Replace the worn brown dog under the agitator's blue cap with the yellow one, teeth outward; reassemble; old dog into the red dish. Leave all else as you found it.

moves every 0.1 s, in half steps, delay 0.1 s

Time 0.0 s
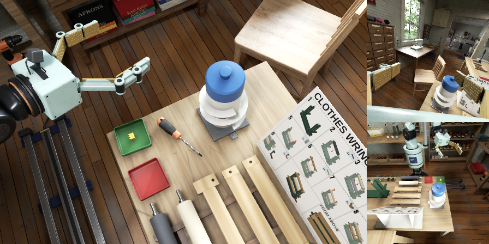C565 R453650373566527569573494432176e389513286

hold
R513500494494506496500
R532500488486516488500
R546498485479528487500
R552498480471536488500
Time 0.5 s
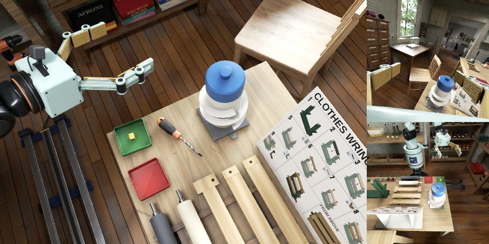C565 R457650371573528562568485428176e388513287

R551498478468540492500
R548500480469540498500
R542502482472542506500
R542500480476542515500
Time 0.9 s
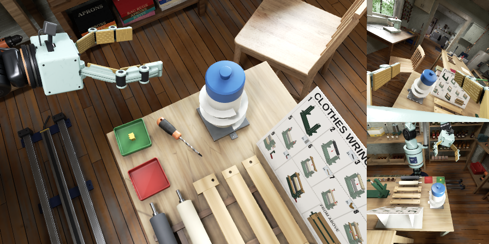C565 R470650366588537529542464417176e384514289

R540502483480538524500
R540500483485536530500
R539500483489532535500
R537502484496528541500
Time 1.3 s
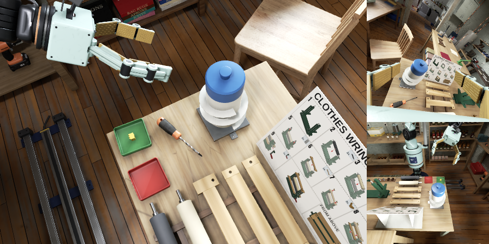C565 R478650363582557500527460413176e389513288

R536500482501524543500
R539500483506520545500
R539502485511516545500
R543500484515512546500
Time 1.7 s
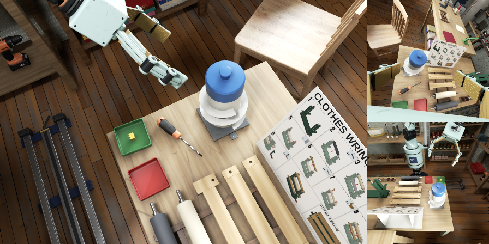C565 R486651359559580490524471407176e400512281

R544498481519510544500
R550500479523508543500
R549500481524506535500
R543500484522506525500
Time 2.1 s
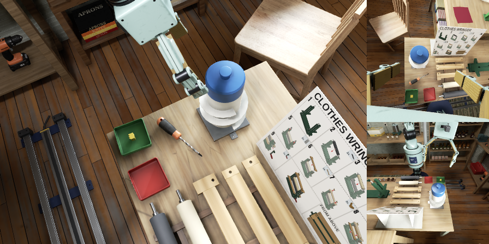C565 R495650356534594498524490403176e410511274

R526500489514504513500
hold
hold
hold
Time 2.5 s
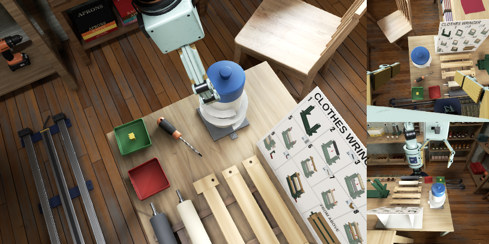C565 R500650354525597506522500402176e416510268

R511508515499506492460
R520516531499512483460
R524526540500516474460
R524526540502518469460
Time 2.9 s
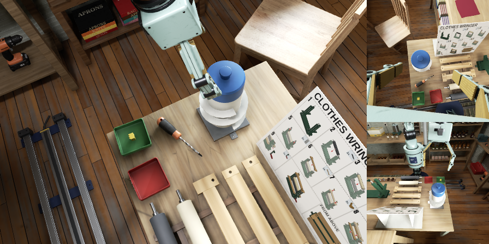C565 R503653358533594504516498401157e416512271

R527532547504516470460
R531544552507512475460
R529544542506506484460
R519536524503502492473
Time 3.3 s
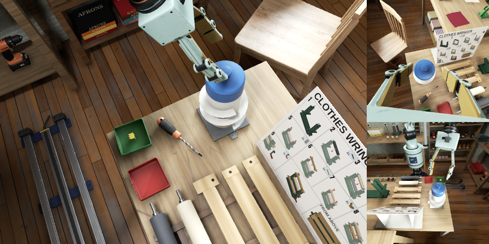C565 R509661368549587502505499400100e416518283

R511524511
hold
hold
hold
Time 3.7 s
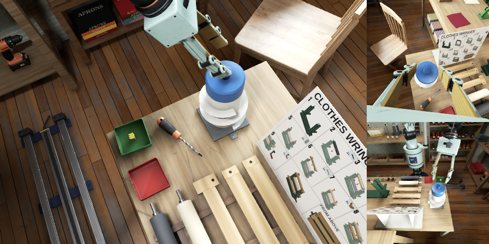C565 R511664371551586502504500400080e418522288

R504522500500500500470
R508544499
R513558501
R513554499
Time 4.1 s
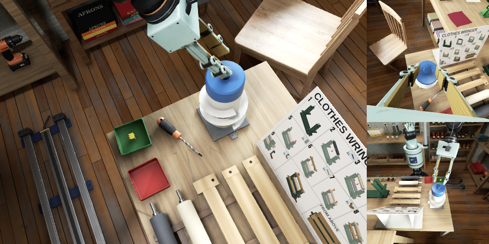C565 R512671371551586502504500400051e420524290

R511544500
R506534499
R503516501
hold
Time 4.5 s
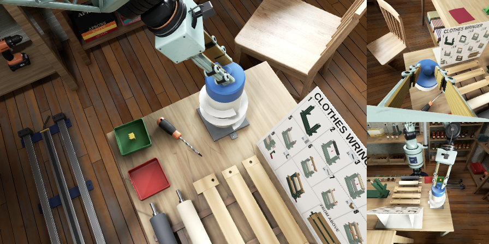C565 R514680371551586502504500400050e424529294

hold
R500500500500500500460
R500500500500500500460
R500502500500500500460
R500500500500500500460
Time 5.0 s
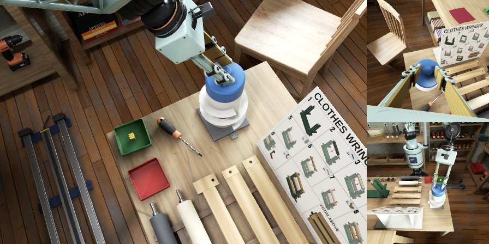C565 R514680371551586502504500400037e424529294

R500500500500500500467
hold
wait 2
R500490500
R500478500
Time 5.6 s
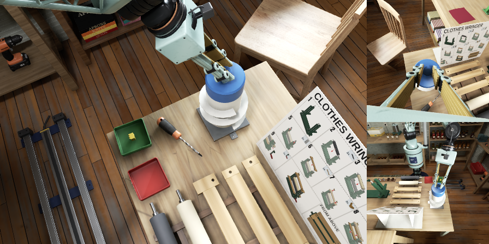C565 R514680370551586502504500400031e424528294

R500464500
R498460501
R501448502
R505432507500502500500
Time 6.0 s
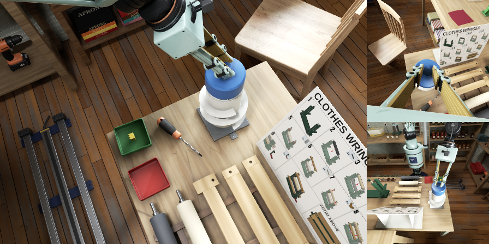C565 R514674371551586502504500400031e422526292

R526436526500510500500
R554456549500518500500
R572482567499524498500
R579496573500526496500
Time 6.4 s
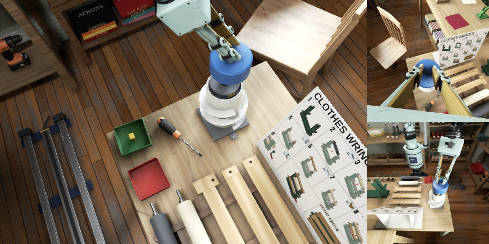C565 R522660378549587497495500400031e426531296

R580502575501526493500
R579504573501526493500
R570522566501522493500
R564546558501518493500
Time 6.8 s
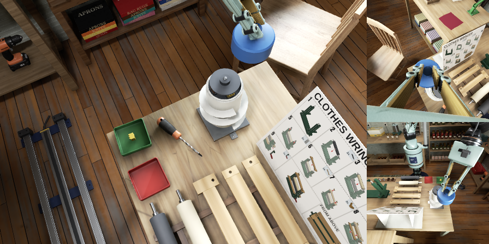C565 R536660391547587487477498403031e435547309

R548572540501514493500
R527596523
R510612509501502493500
R501618502
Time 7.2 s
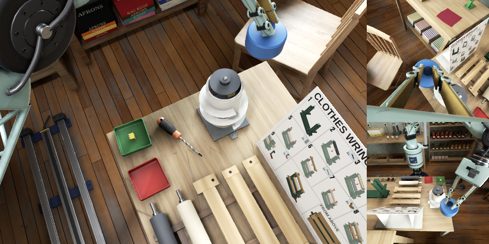C565 R546677401547586481466498406031e444571323

R500618500
R499620498503498501500
R499618498
R499616498
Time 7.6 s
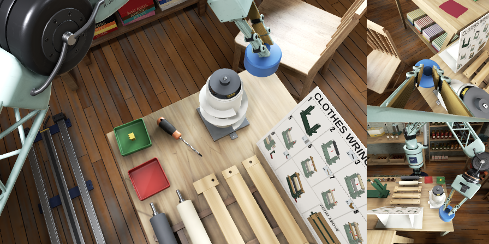C565 R546699401549585482466499406031e446578326

R500610500
R500602500
R500582500
R499560498
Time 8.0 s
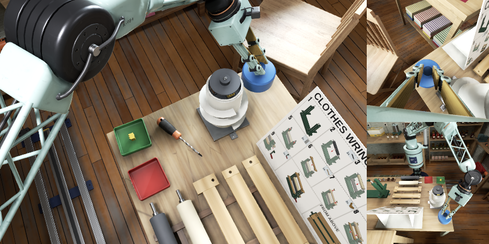C565 R546726401548586482466499406031e450593332

R498538501
R498530501
R500520500
R500508500
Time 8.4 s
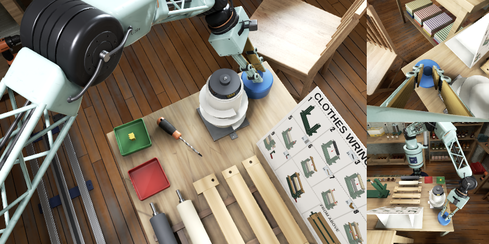C565 R546735401548586482466500406031e451597333

R500502500500500500520
hold
hold
hold
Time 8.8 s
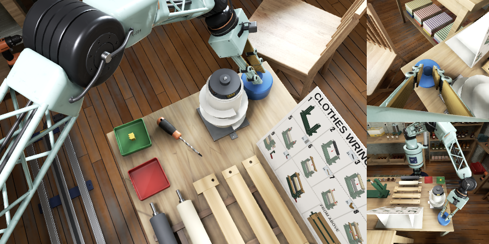C565 R546735401548586482466500406041e451598333

hold
hold
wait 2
R489480505
R473460509
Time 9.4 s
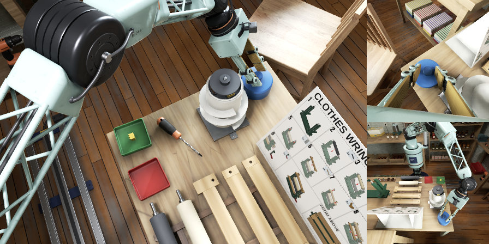C565 R546735401548586482466500406052e451598333

R452448520
R435456530499504498500
R411468540495510493500
R392478546493516488503
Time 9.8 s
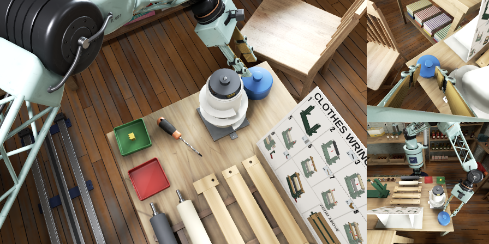C565 R531724407550585481464501407052e440590336

R380490540489522485500
R375494523488526481500
R373498502486528478500
R372500485485528474500
